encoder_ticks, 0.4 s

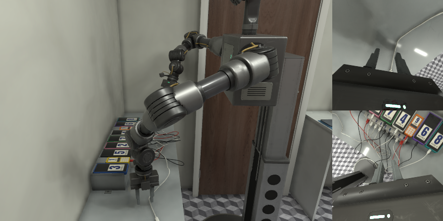R joints 104 62 -124 133 -43 -17 -78, 432 -283 1074, 30 34 -89, 76 -65 0, 22. L joints 75 33 -124 85 -50 -10 -110, 480 317 833, -1 5 -100, -96 -28 0, 44. Torso joints 894. Base. Camera 346 1080 1502, 6 -94 -34, -100 -6 0
3236,2759,639,3566,1554,1859,1161,22,2903,2422,639,3018,1478,1931,793,44,894,0,0,2048

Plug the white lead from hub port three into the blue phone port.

3236,2758,639,3565,1554,1859,1161,22,2940,2509,698,3133,1437,1913,989,44,894,0,0,2048
